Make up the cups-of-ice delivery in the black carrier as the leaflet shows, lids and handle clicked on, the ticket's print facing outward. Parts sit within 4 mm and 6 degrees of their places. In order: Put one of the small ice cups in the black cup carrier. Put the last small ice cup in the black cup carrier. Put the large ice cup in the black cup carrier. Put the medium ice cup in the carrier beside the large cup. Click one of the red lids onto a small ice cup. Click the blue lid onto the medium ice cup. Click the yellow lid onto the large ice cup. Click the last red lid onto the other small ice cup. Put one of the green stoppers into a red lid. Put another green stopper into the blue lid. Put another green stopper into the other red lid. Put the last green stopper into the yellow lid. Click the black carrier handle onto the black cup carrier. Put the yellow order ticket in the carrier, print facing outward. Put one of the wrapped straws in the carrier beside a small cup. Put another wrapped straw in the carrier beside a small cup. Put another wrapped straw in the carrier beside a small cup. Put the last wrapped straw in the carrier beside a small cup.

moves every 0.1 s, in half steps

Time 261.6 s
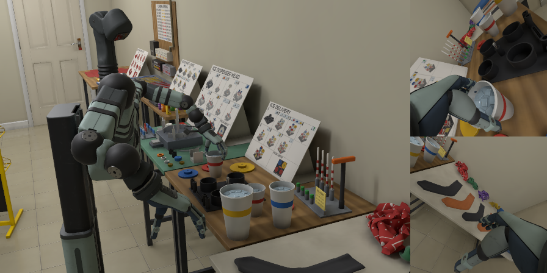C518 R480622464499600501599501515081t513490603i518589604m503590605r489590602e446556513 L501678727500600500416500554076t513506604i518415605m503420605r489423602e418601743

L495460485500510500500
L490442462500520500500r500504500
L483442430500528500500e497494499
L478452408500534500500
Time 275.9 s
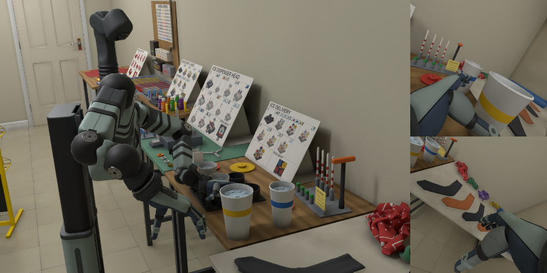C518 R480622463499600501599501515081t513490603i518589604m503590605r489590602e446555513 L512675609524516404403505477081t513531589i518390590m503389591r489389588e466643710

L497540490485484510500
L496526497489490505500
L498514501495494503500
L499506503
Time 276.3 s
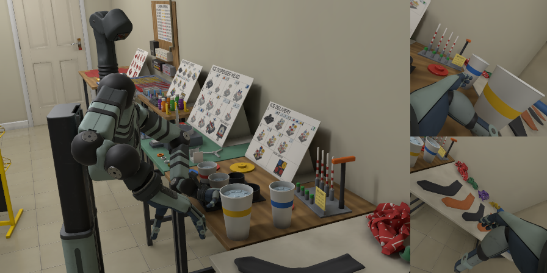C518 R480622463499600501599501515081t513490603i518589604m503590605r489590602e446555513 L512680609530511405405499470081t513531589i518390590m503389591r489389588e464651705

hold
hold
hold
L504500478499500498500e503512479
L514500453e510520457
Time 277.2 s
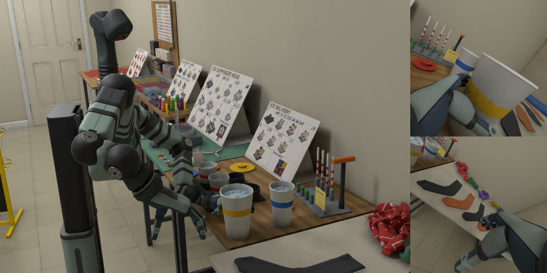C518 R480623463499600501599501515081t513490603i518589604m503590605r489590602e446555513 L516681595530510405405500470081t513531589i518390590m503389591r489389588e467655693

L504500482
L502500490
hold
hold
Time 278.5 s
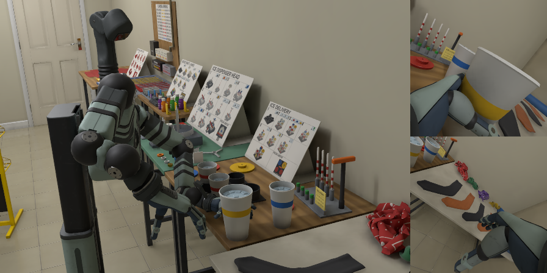C518 R480622463499600501599501515081t513490603i518589604m503590605r489590602e446555513 L517682593530510405405500470081t513530591i518391590m503409604r490410601e468656690

Lt500484509i499508505m500500499r500493497
Lt500473512i499513507m500503499r500494497
Lt500476509i499512506m500508501r500501500
Lt501483505i500512505m500514502r500505502
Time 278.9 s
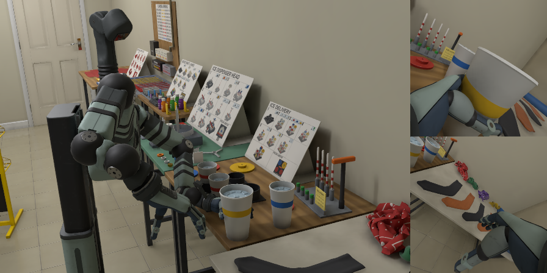C518 R480622463499600501599501515081t513490603i518589604m503590605r489590602e446555513 L517682592530510405405500470081t513509602i517402597m503407603r490404599e468656690

Lt501485503i500510504m500518503r500503501
Lt501486502i500509504m500519503r500502501
Lt500485502i500509504m500519502r500502501
Lt500483502i500510504m501519501
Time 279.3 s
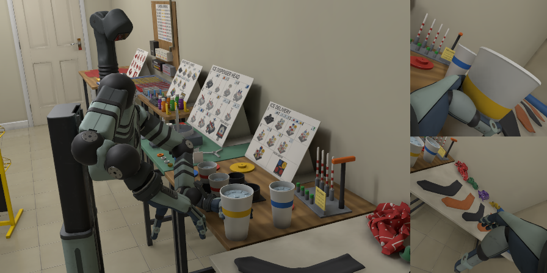C518 R480622463499600501599501515081t513490603i518589604m503590605r489590602e446555513 L517682593530510405405500470081t513508602i518407599m503411605r490408600e468656690

Lt500481503i500511505m501519501
hold
L499486507r500502501
L501462520500502500500
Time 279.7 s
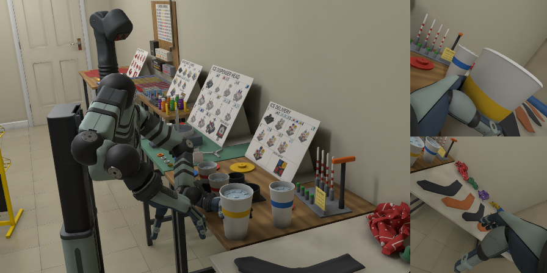C518 R480623463499600501599501515081t513490603i518589604m503590605r489590602e446555513 L517680593530511405405500470081t512510602i518407601m503412605r490410601e468655691

L506438539499506498500t501480503i499509503r500504501
L512422559497510499500r500506502
L513422574497512499500e502426589
L516430584499512498500t502480503i499510503m501518501r500503501e490422590
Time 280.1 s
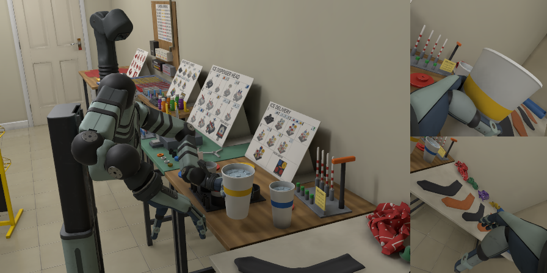C518 R480622463499600501599501515081t513490603i518589604m503590605r489590602e446555514 L520666606523509403403500477081t512509602i517407601m502412606r489412602e470643705

L517444590499512498500r500504501e478424585
L519456596497512499500e466430580
L520468602497512499500
L519472605499512498500t500481503m502519500r500504501
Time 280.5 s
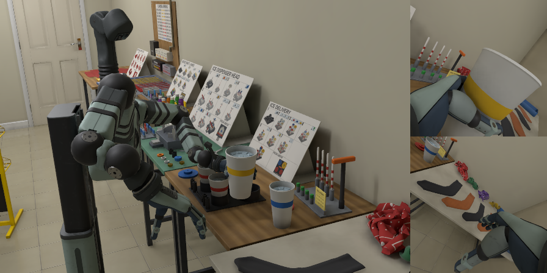C518 R480622463499600501599501515081t513490603i518589604m503590605r489590602e446555513 L524657627514508401401501486081t513509603i516407601m502412606r489413602e463628722

L519476605499512498500
L521482604499512498500
L520494602499514498500t499482502i501509503r500505501
L520512602499514498500
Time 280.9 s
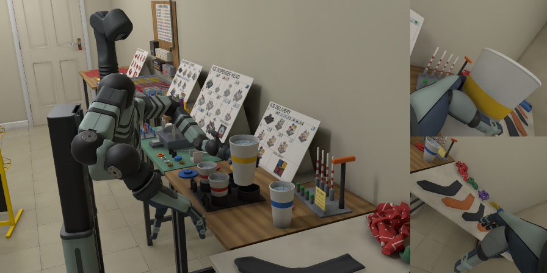C518 R480622463499600501599501515081t513490603i518589604m503590605r489590602e446556513 L528655648505508400400502495081t514509603i516407600m502412606r489413602e454620731

L518530594499512498500
L516546580499512498500
L510546560499510498500t497482502m502521500r501507502
L506534539
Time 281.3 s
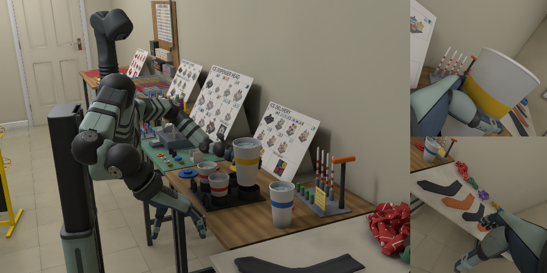C518 R480622463499600501599501515081t513490603i518589604m503590605r489590602e446556513 L532665664497507400400503503081t514509603i517405600m502411606r489412602e454624731

L502518521500502500500
L498508510500502500500
L497502504
Lt497483501m502523500r500508502
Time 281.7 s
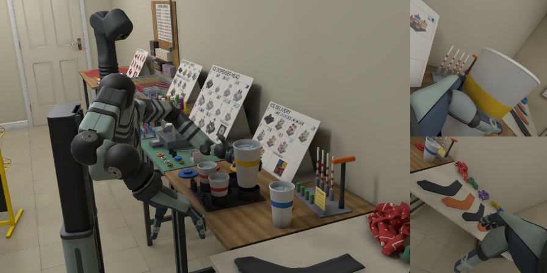C518 R480622463499600501599501515081t513490603i518589604m503590605r489590602e445556513 L532667666496507400400503504081t514508603i517405600m502411606r489412602e454626730

hold
L498498501
hold
L500508500502500499500t496483501r501509502
L503524496505500502500
L504538496505500502500
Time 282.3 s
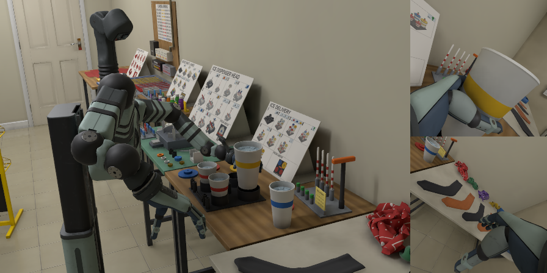C518 R480622463499600501599501515081t513490603i518589604m503590605r489590602e446556513 L532670665496508400400502504081t514508603i517405600m502411606r489411602e455627729

L502544499
L498540501
L498532501
L498520501
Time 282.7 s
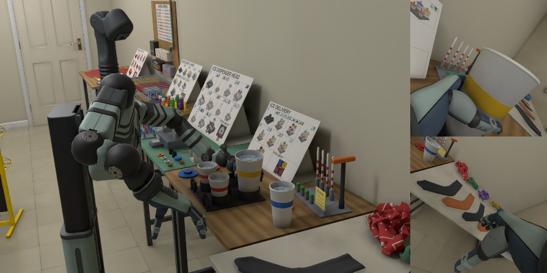C518 R480622463499600501599501515081t513490603i518589604m503590605r489590602e446556513 L533678665496510401400502504081t514508603i517405600m502411606r489411602e457633725

L498510501
L498504501
hold
hold
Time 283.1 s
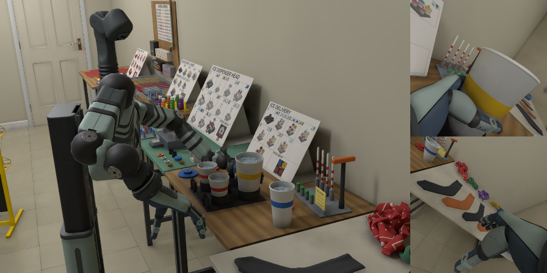C518 R480622463499600501599501515081t513490603i518589604m503590605r489590602e446556513 L533680665496510401400502504081t514508603i517405600m503411606r490411602e457635724

hold
Lt498491501i500505502m501512501r500505501
L498498501t499500500i499500500m499500500r499500500
Lt500501500i500499500m500499500r500499500
hold
L498498501t499500500i501500500m501500499r500499500
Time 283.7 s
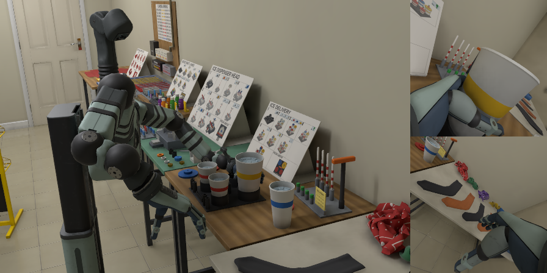C518 R480622463499600501599501515081t513490603i518589604m503590605r489590602e446556513 L533680665496510401400502504081t514512603i516402599m502408605r489410602e457635724

L498496505t500499501i500500499m500499499r500499499
L499494530t500502499i500496496m500495496r500495497
L499490556t500507497i501489492m501491494r500492495
L499478570506502499500t500512493i501488492m501488491r500492495
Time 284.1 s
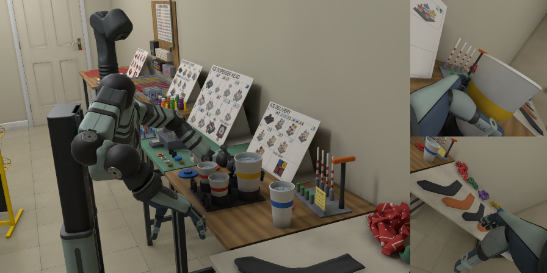C518 R480623463499600501599501515081t513490603i518589604m503590605r489590602e446556513 L533679671496510401400502504081t513515601i517398595m502404602r489405599e456634725

L501458564513504498500t499510493i501492495m501493495r500492495
L503424541521506494500t498505496m500498498e487424536
L500400513529508490500t499500499m500501501e484392539
L499390494535510489500t500499500i500501500e483386529
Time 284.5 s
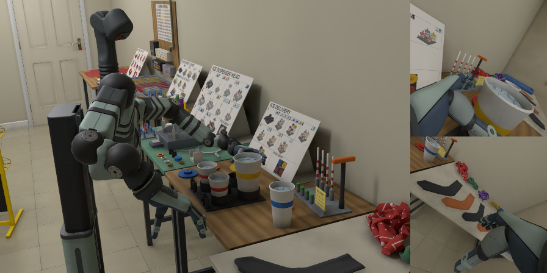C518 R480622464499600501599501515081t513490603i518589604m503590605r489590602e446555513 L534665680493524403400505508081t512524596i518390590m503397597r489398595e453619732

L501396484538512490500t501499500i500502501e486394516
L505406470537512488500i500502502e496406502
L512416458535510489500i500502502e512412487
L520428438535510489500i500503502e527420473
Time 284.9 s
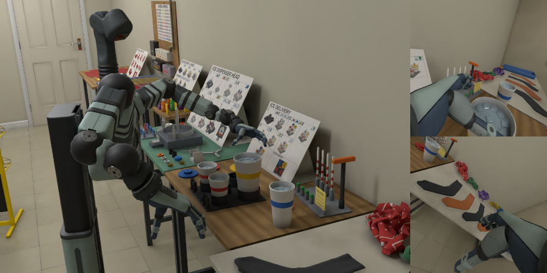C518 R480622463499600501599501515081t513490603i518589604m503590605r489590602e446556513 L535646674489549414402509518081t513523596i518392592m503398598r489397595e452598734

L526440422537510488500i500503502
L528452410538512490500i500503502
L530460404536512491500i500503503
L531472401535510489500i500503503
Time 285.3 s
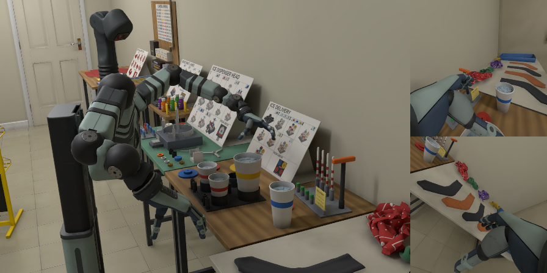C518 R480622463499600501599501515081t513490603i518589604m503590605r489590602e446556513 L542637656486571431405510529081t513523596i518396594m503398598r489397595e461583723

L530482400534510487500
L530492400535510489500i500502501
L530502400535510489500
L530514400537510488500
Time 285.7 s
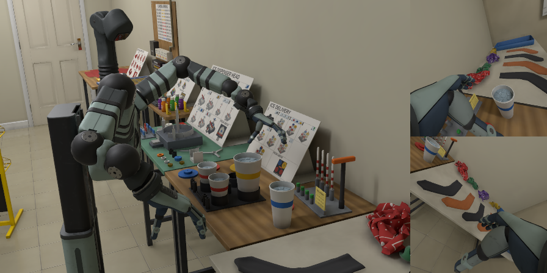C518 R480622463499600501599501515081t513490603i518589604m503590605r489590602e446556513 L549636635488587453408509539081t513523596i517399596m503398598r489397595e472573702

L531524401537510488500
L528534410534510487500
L522544419534510487500
L516556438535508489500
